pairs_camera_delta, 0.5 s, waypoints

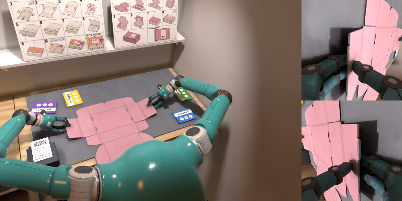R -9 30 1396, -78 62 12, 45 41 79, 4, tips 0 -9 142, 12 12 145, -12 12 146. L -439 135 1210, 62 26 74, 65 -70 -30, 0, tips 0 7 145, 12 -7 146, -12 -7 146. Base. Camera 1024, 13 -71 -69

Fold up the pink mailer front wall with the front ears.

R: position x=+33 y=-14 z=+9 rotation rx=-1.8 ry=-2.4 rz=+2.0 grip=+33 thumb thumb_x=+0 thumb_y=-16 thumb_z=+3 index index_x=+0 index_y=+17 index_z=+1 middle middle_x=+0 middle_y=+16 middle_z=+1 | L: position x=-2 y=+5 z=+3 rotation rx=+1.8 ry=+2.6 rz=-2.3 grip=+1 thumb thumb_x=+0 thumb_y=-18 thumb_z=-9 index index_x=+0 index_y=+14 index_z=-7 middle middle_x=+0 middle_y=+15 middle_z=-7 | base forward=+0 left=+0 turn_left=+0.0
